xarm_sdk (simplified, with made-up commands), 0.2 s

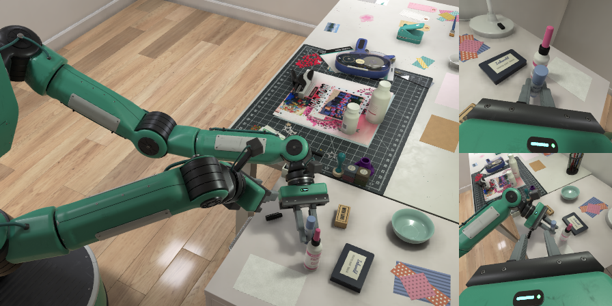R 792 213 210, 24 73 -64, 95 -31 0, 36. L 887 276 42, 51 -70 -51, -81 -59 0, 19. Camera 1062 -438 946, -35 65 -67, 88 48 1
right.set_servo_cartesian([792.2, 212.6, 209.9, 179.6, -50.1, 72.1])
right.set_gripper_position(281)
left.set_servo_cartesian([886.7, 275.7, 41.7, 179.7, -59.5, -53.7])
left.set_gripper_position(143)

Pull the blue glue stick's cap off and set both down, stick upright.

right.set_servo_cartesian([792.9, 211.8, 210.1, 179.7, -50.1, 72.5])
left.set_servo_cartesian([863.1, 260.6, 80.2, 179.6, -59.0, -58.4])
left.set_gripper_position(0)
